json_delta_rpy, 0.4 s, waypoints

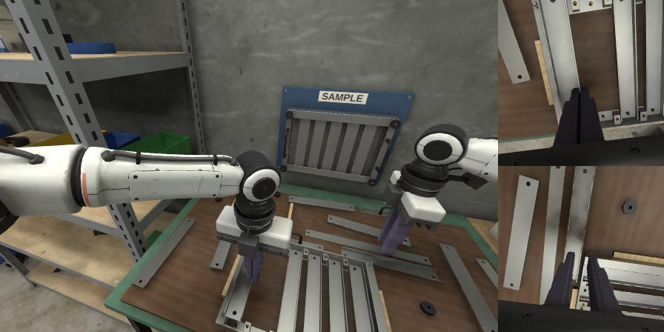R 365 -427 107, -1 1 -100, -84 55 1, 19. L 392 -103 86, 0 0 -100, -55 -84 0, 1. Base. Camera 157 -25 512, 82 -24 -52, -28 -96 0

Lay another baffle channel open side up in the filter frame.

{"right": {"position": {"x": 0.0, "y": 0.4, "z": 0.2}, "rotation": {"roll": -0.1, "pitch": -0.4, "yaw": -0.2}}, "left": {"position": {"x": -0.2, "y": -0.4, "z": -4.8}, "grip": 0.00}}
